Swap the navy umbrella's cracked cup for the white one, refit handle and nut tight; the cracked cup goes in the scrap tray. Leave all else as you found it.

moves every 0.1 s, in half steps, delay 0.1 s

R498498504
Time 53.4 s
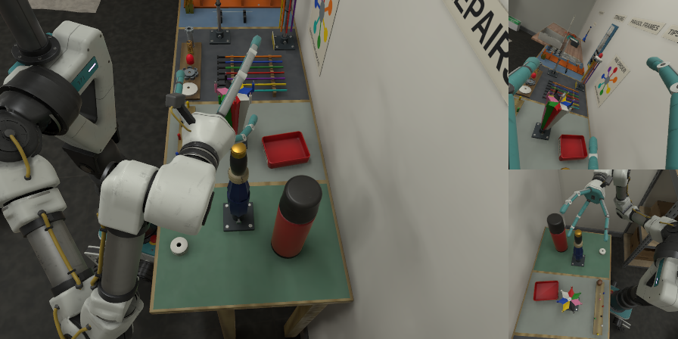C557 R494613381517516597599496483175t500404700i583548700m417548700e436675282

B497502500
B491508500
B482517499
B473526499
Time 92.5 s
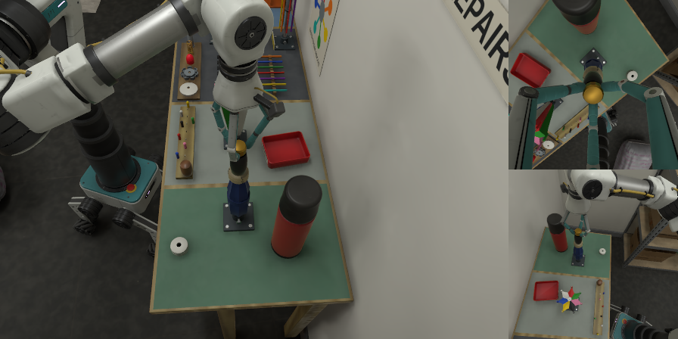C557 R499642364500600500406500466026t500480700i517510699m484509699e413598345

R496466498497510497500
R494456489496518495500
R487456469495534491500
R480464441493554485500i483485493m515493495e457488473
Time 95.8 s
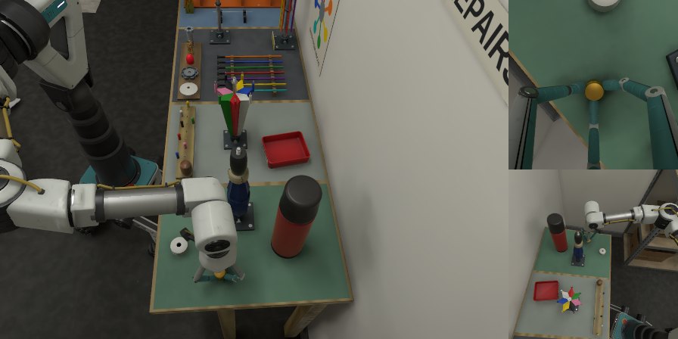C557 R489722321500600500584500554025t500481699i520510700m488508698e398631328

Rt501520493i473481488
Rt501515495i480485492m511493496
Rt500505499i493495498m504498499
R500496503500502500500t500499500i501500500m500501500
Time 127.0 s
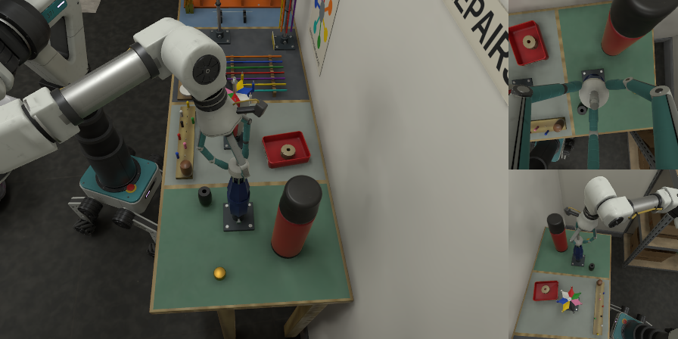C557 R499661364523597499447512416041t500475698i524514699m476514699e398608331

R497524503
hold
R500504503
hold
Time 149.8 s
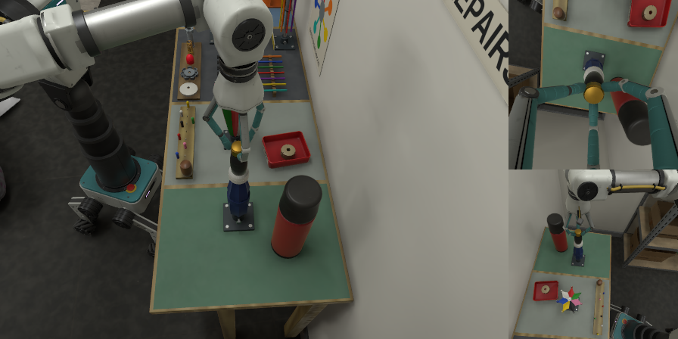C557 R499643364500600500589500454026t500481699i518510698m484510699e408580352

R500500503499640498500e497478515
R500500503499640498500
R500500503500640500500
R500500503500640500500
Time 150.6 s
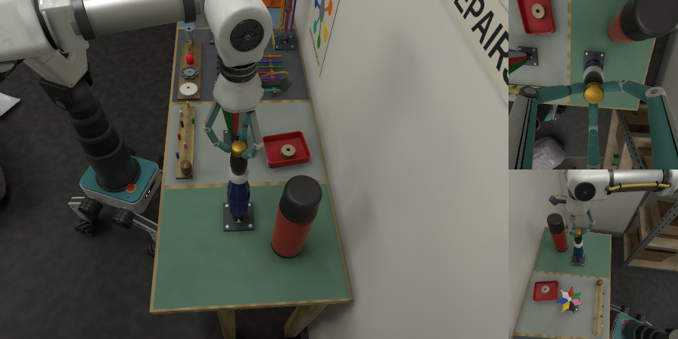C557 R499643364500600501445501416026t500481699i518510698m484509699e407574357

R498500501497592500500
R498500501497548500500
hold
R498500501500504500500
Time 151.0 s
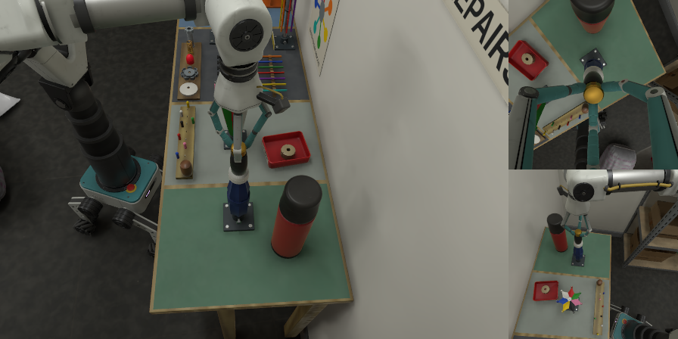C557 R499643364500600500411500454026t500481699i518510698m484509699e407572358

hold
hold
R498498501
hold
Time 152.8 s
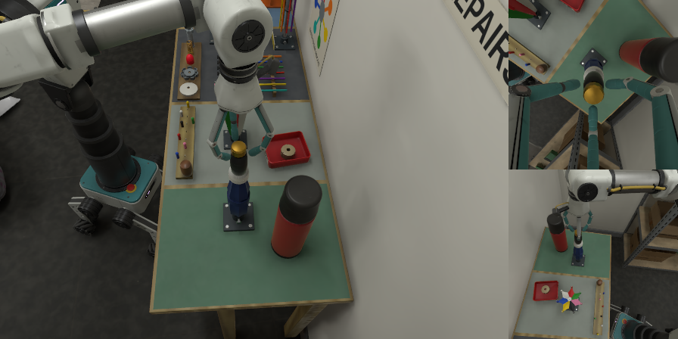C557 R499643364500600500543500410045t500470699i525514700m475514699e408582351

R498496504500360500500e508526488
R498498504500362500500
R500498503500362500500e507526489
R498498501500360500500
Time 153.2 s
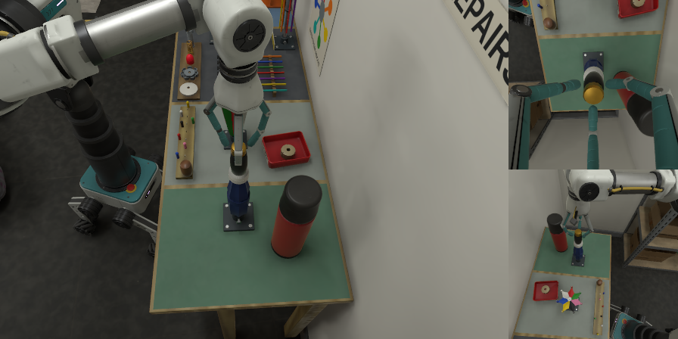C557 R499643364500600500596500471045t500471699i525514700m475514699e409586348

R497498503500360500500
R498498504500360500500e508526491
R498498504500360500500
R498496504500360500500e509520495
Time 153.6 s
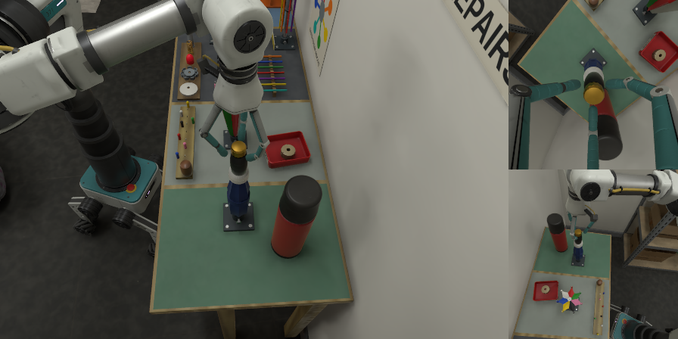C557 R499643363500600500585500552045t500471699i525514700m475514699e410590347

R498498504500360500500
R498498504500362500500e506520495
R498498504499362498500
R498496504499360498500
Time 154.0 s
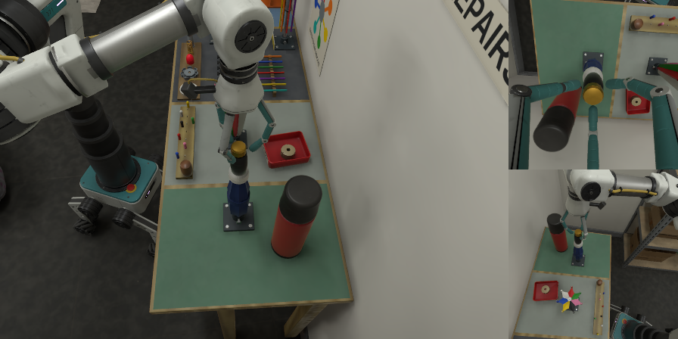C557 R499643364500600500519500598045t500471699i525514700m475514699e411593346

R497498503500360500500e507518496
R498498501500360500500
R500498503500360500500
R498496504499360498500e503500500
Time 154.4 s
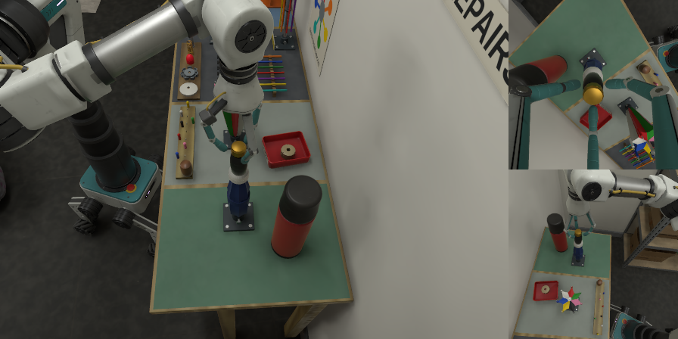C557 R499643364500600500439500580045t500471699i525514700m475514699e412597345

R497498503499360498500
R497496503499360498500e499500498
R497498503500360500500
R500498503500368500500e507512499
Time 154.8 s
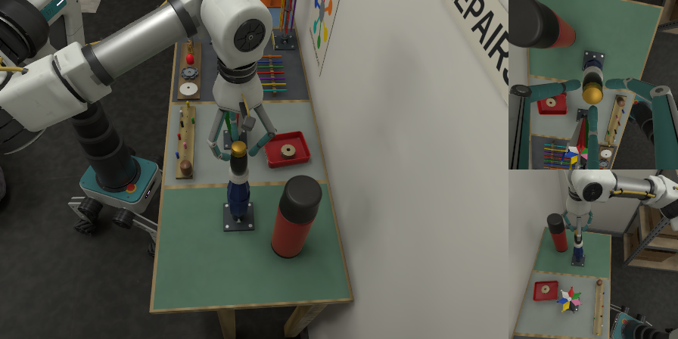C557 R499643363500600500400500508045t500471699i525514700m475514699e412597345

R500498503500408500500
R498496504500452500500
hold
hold
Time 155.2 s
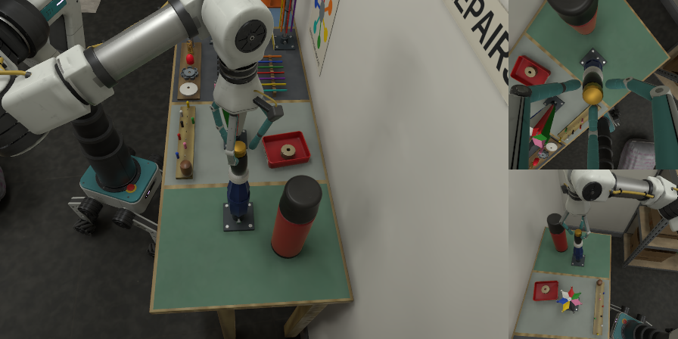C557 R499643363500600500405500468045t500471699i525514700m475514699e413598345

hold
hold
Rt500505500i495497500m504498500
R498498504500502500500t500511500i490494500m509495500
Rt500511500m510495500
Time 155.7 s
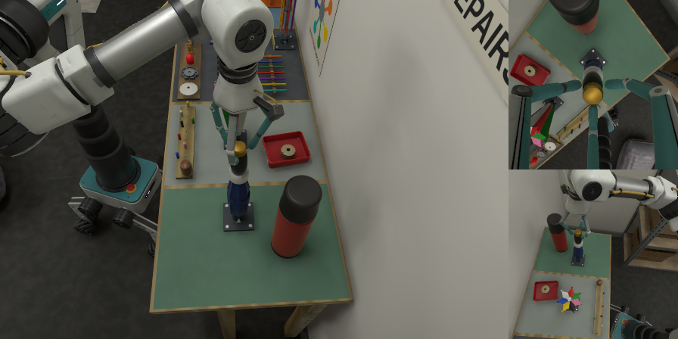C557 R499643364500600500405500468034t500477699i520511700m479512699e413598345

R498498504500504500500t500505499i493496498m507497499
Rt500510496i486492494m513492495
R497498503499510498500t500517493i477487490m521487491
R498496504499540498500t500518493i476487490m522486490
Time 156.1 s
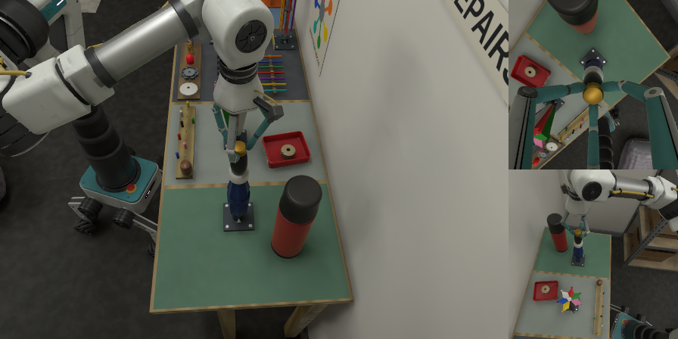C557 R499643364500600500404500471026t500480699i517509699m483510699e413598345

R498496504500576500500m521486491
R498496504500608500500e498488504
R498496504500626500500t500517495
R498496504500634500500e494480505
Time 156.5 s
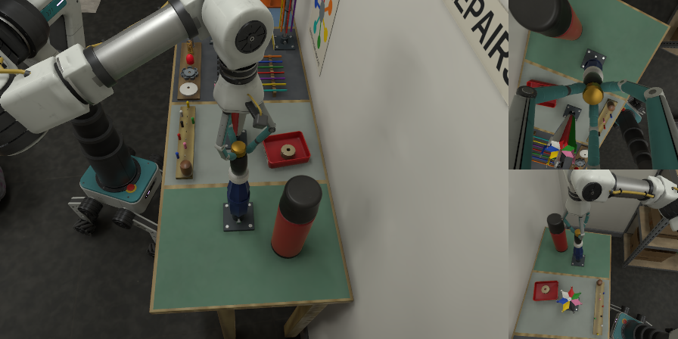C557 R499644364500600500403500525026t500481698i517509699m484511699e412596345

R498496504500638500500
R498496504500640500500
R497496503498640501500e498484507
R498496501498640501500m520485491
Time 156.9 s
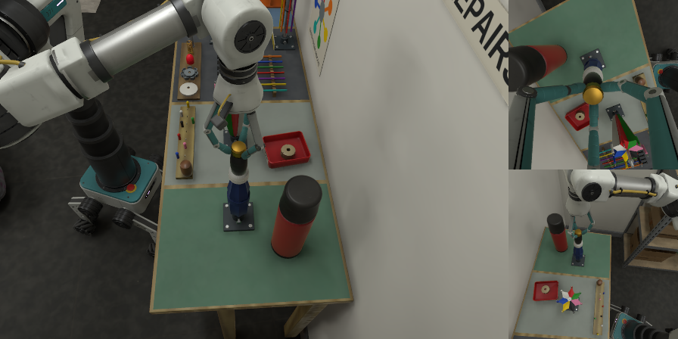C557 R499644364500600500453500588026t500480698i517509699m483510699e411593346

R500496503500640500500e495482507
R497496503499640498500
R497496503499640498500e495480507
R498496501500640500500
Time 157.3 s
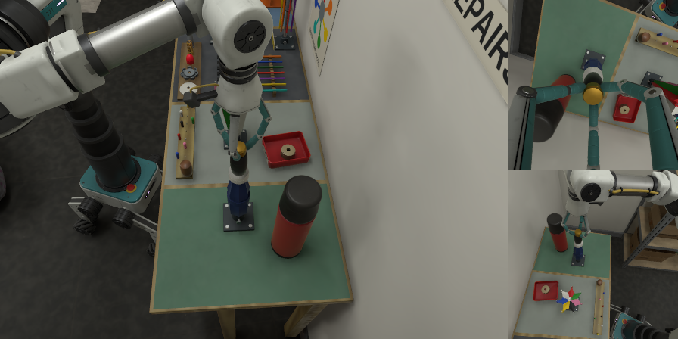C557 R499644364500600500534500594026t500481698i516509699m483510699e410590347

R498496501500640500500e496478511
R498496501500640500500
R497496503500640500500m520484491e497476513
R497496503500640500500
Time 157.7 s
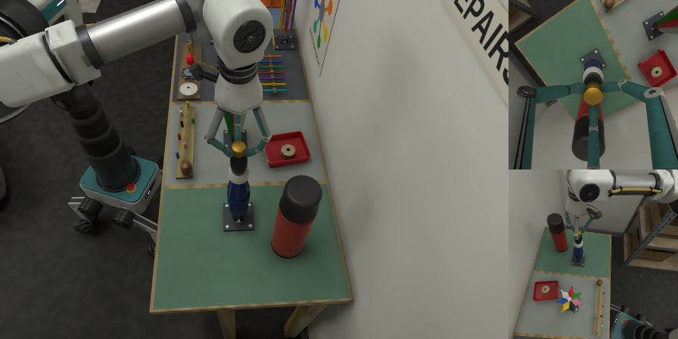C557 R499644364500600500593500538026t500481698i516509699m483510699e409586349

R497496503500640500500e496476514
R497496503500640500500
R497496503500640500500e498474517
R497496503500640500500
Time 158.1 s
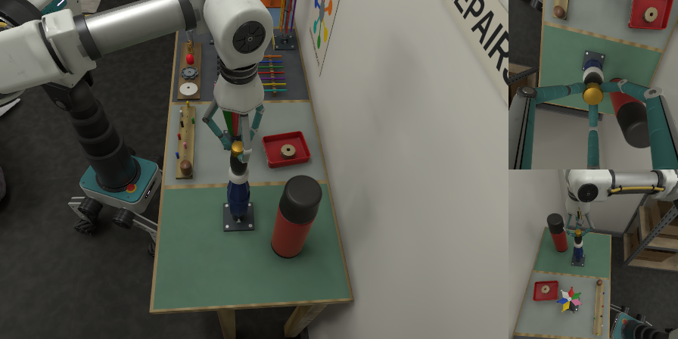C557 R499644364500600500590500457026t500481698i516509699m483510699e408581351

R497496503500640500500e498474520
R497496503500640500500
R497496503500640500500e499472524
R497496503500640500500e499484514
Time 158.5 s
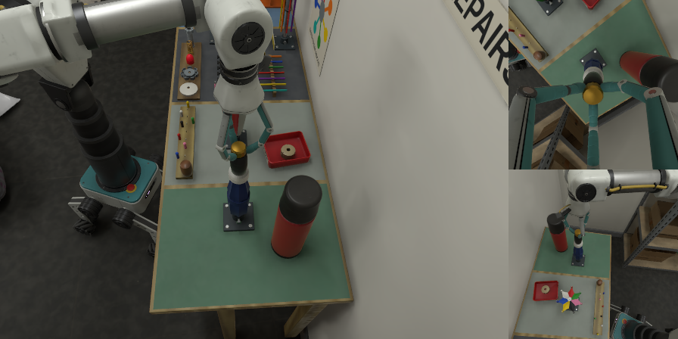C557 R499644364500600500528500404026t500480698i516509699m483510699e407576354

R497496503500640500500
R498496504500640500500
R498496504498638501500
R498496504498638501500
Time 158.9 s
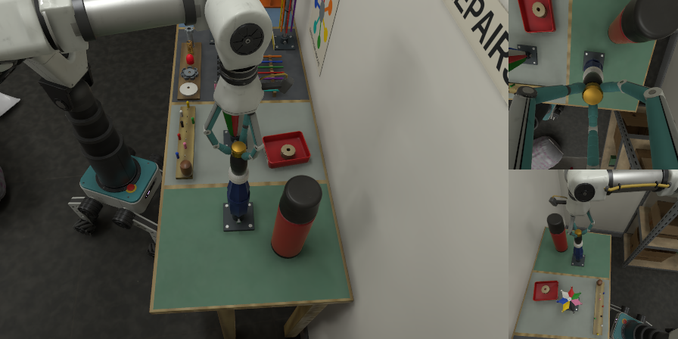C557 R499644363500600500448500415026t500480698i516509699m483510699e407573357

R497496505499632498500e502468534
R498496504499594498500i478487491m521484490
R498496504499550498500
hold
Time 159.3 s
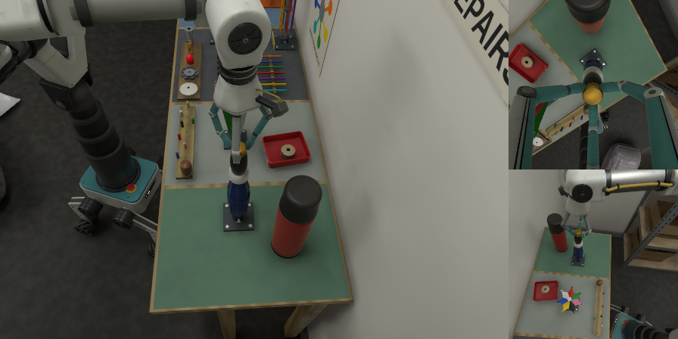C557 R499644364500600500408500460026t500480698i516509699m483510699e406568362

hold
hold
hold
R498496504500496500500t500508498i489493496m511491496
R498496504500488500500t500499500i500500501m500500501
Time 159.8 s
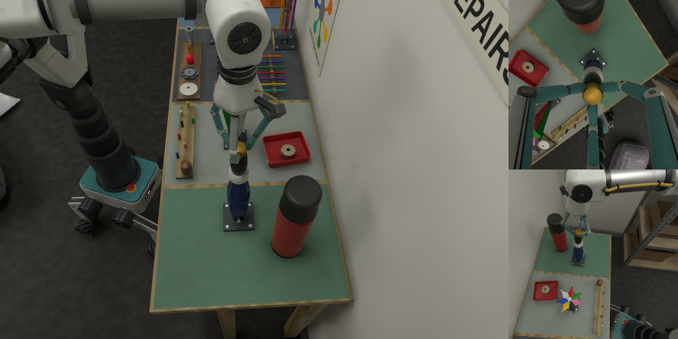C557 R499644363500600500408500461026t500480698i516509699m483510699e406568362

R498496504500458500500i501500500m499500500
R498496504500422500500t500499500i501500500m499501500e506536466
R498498504500390500500t500498500i501500499m499501499
R497498503500374500500t500498500i502500500m498501500
